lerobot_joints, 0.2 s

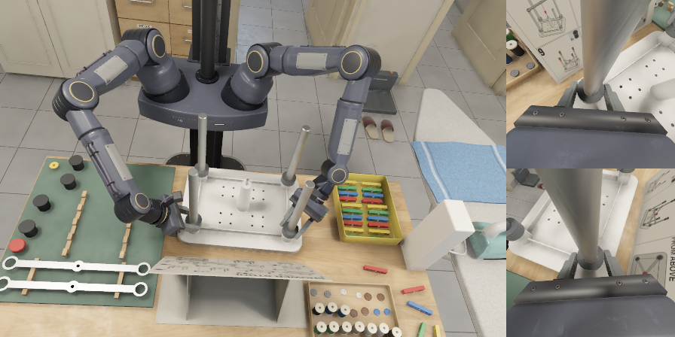R joints 16 77 37 63 -17 62 -100, 545 3 78, -27 65 -71, 92 38 0, 49. L joints 39 48 11 95 51 26 -126, 553 306 77, 52 -48 -70, -67 -74 0, 49. Torso joints 581. Base. Camera 1086 65 1061, -61 10 -79, 0 99 13
{"right_j1.pos": 15.8, "right_j2.pos": 77.1, "right_j3.pos": 37.4, "right_j4.pos": 63.4, "right_j5.pos": -16.8, "right_j6.pos": 62.1, "right_j7.pos": -99.7, "right_grip.pos": 45, "left_j1.pos": 39.3, "left_j2.pos": 48.0, "left_j3.pos": 10.7, "left_j4.pos": 94.9, "left_j5.pos": 50.9, "left_j6.pos": 25.8, "left_j7.pos": -126.2, "left_grip.pos": 45, "t1.pos": 581.3, "forward.pos": 0.0, "left.pos": 0.0, "turn_left.pos": 0.0}

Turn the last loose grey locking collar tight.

{"right_j1.pos": 20.2, "right_j2.pos": 70.6, "right_j3.pos": 35.5, "right_j4.pos": 80.1, "right_j5.pos": -13.6, "right_j6.pos": 38.2, "right_j7.pos": -86.6, "right_grip.pos": 41, "left_j1.pos": 34.2, "left_j2.pos": 52.5, "left_j3.pos": 3.6, "left_j4.pos": 80.7, "left_j5.pos": 35.7, "left_j6.pos": 47.2, "left_j7.pos": -123.9, "left_grip.pos": 41, "t1.pos": 581.3, "forward.pos": 0.0, "left.pos": 0.0, "turn_left.pos": 0.0}
